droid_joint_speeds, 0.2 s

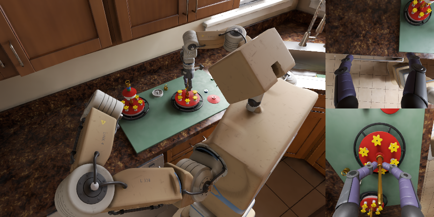R joints 107 22 -106 73 -85 18 -9, 465 -246 125, 0 0 -100, -85 52 0, 8, tips 0 -12 146, 0 12 146. L joints 156 56 -125 120 -73 18 -129, 408 351 294, 46 -8 -88, -17 -98 0, 126, tips 0 75 146, 0 -74 147. Torso joints 564. Base. Camera -127 521 917, 52 -49 -70, -72 -70 -4

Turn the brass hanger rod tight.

[0.00, 0.01, 0.01, 0.01, 0.00, -0.01, 2.08, 1.00, 0.000, 0.000, 0.000, 0.000, 0.000, 0.000, 0.00, 0.00, 0.00, 0.00, 0.00, 0.00, 0.00, 0.00, 0.000, 0.000, 0.000, 0.000, 0.000, 0.000, 0.000, 0.000, 0.000, 0.00]
